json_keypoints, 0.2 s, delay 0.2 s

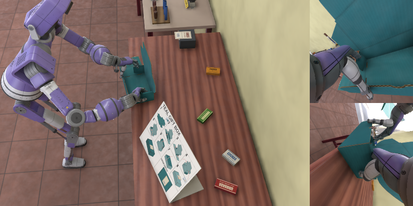R 604 -131 815, 66 14 -74, -12 99 8, 4, tips 12 44 121, 21 62 124, 5 63 124, -13 65 122. L 522 70 857, 14 8 -99, -84 -52 -16, 96, tips 15 25 118, 21 -102 125, 5 -109 125, -13 -107 121. Base. Camera 592 -1411 2399, 3 62 -79, 100 -8 -2
{"right": {"points": [524.4, -148.2, 903.2, 605.0, -142.7, 813.7, 602.1, -119.2, 815.7], "thumb": [12.5, 43.9, 120.5], "index": [21.0, 61.8, 123.6], "middle": [4.7, 63.5, 124.1], "ring": [-12.8, 65.1, 122.1]}, "left": {"points": [505.1, 60.1, 975.0, 473.5, 40.1, 847.1, 570.8, 100.3, 866.2], "thumb": [14.5, 24.7, 117.7], "index": [21.1, -102.2, 125.4], "middle": [4.7, -109.4, 125.4], "ring": [-12.7, -107.0, 121.2]}, "base": [0.0, 0.0, 0.000]}

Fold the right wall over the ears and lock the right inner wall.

{"right": {"points": [524.9, -148.7, 884.6, 605.0, -140.8, 795.0, 602.4, -121.0, 796.8], "thumb": [19.2, 53.2, 117.1], "index": [20.4, 55.6, 121.6], "middle": [4.5, 57.8, 122.0], "ring": [-12.4, 58.9, 120.1]}, "left": {"points": [507.0, 61.0, 970.2, 472.6, 39.5, 843.2, 570.3, 99.8, 859.6], "thumb": [14.6, 24.8, 117.6], "index": [21.1, -102.4, 125.6], "middle": [4.2, -103.0, 127.0], "ring": [-12.6, -107.2, 121.1]}, "base": [0.0, -0.1, 0.000]}
